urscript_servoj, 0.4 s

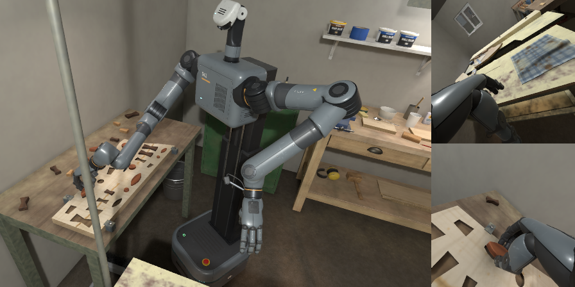R joints 36 12 -43 64 -4 -84 94, 652 -146 896, 0 0 -100, 65 -76 0, 21, tips 17 28 123, 25 66 125, 6 65 125, -13 42 56. L joints 62 120 -103 134 -147 53 -67, 322 456 985, 1 0 -100, -60 -80 0, 96, tips 17 13 122, 29 -106 123, 6 -107 125, -18 -107 121. Torso joints 795. Base. Camera 832 809 1725, -57 -62 -54, -77 63 11
servoj([0.6290, 0.2152, -0.7447, 1.1087, -0.0640, -1.4637, 1.6347]) # right
rq_move(199) # right
set_thumb([0.017, 0.028, 0.123]) # right
set_index([0.025, 0.066, 0.125]) # right
set_middle([0.006, 0.065, 0.125]) # right
set_ring([-0.013, 0.042, 0.056]) # right
servoj([1.0773, 2.0875, -1.7959, 2.3338, -2.5633, 0.9170, -1.1686]) # left
rq_move(0) # left
set_thumb([0.017, 0.013, 0.122]) # left
set_index([0.029, -0.106, 0.123]) # left
set_middle([0.006, -0.107, 0.125]) # left
set_ring([-0.018, -0.107, 0.121]) # left
set_torso([0.795])
set_base([0.000, 0.000, 0.0000])

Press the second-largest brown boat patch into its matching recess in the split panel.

servoj([0.6161, 0.2212, -0.7695, 1.1056, -0.0904, -1.4316, 1.6381]) # right
rq_move(238) # right
set_thumb([0.018, 0.039, 0.120]) # right
set_index([0.025, 0.060, 0.123]) # right
set_middle([0.006, 0.059, 0.122]) # right
set_base([0.000, 0.000, 0.0005])
